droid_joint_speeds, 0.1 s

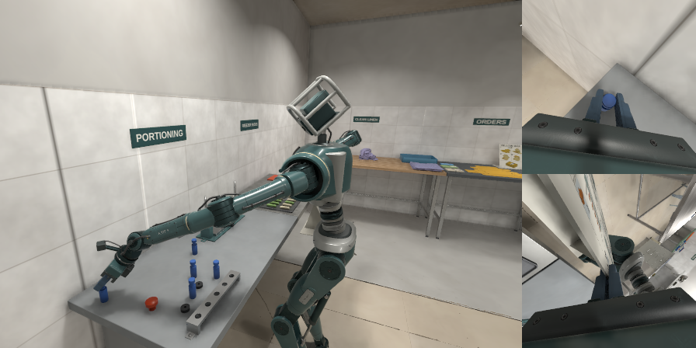R joints 58 121 -87 119 -51 92 -92, 108 -409 187, -40 61 -68, -87 -1 50, 2. L joints 70 53 -96 38 77 -27 -150, 626 630 68, 59 35 -73, 50 -87 -1, 21. Torso joints 427. Base. Camera -145 1074 638, 38 -89 -25, -92 -39 1

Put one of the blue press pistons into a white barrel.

[0.00, 0.00, 0.00, 0.00, 0.00, 0.00, 0.00, 1.00, 0.07, 0.07, -0.02, 0.12, -0.08, -0.06, 0.08, 0.85, 0.000, 0.000, 0.000, 0.00]
